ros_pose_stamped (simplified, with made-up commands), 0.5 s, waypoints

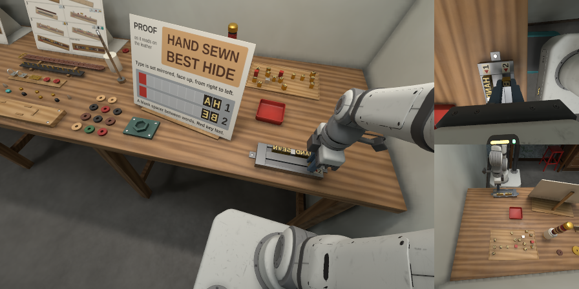R 323 -20 53, 0 0 -100, -100 -6 0, 17. Base. Camera -8 170 541, 54 16 -83, 29 -96 0
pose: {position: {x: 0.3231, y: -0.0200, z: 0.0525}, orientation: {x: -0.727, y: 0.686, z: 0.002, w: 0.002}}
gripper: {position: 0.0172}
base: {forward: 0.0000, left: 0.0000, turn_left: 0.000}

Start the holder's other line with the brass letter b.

pose: {position: {x: 0.3238, y: -0.0220, z: 0.0381}, orientation: {x: -0.727, y: 0.686, z: 0.001, w: 0.002}}
gripper: {position: 0.0102}
base: {forward: -0.0001, left: 0.0000, turn_left: 0.000}
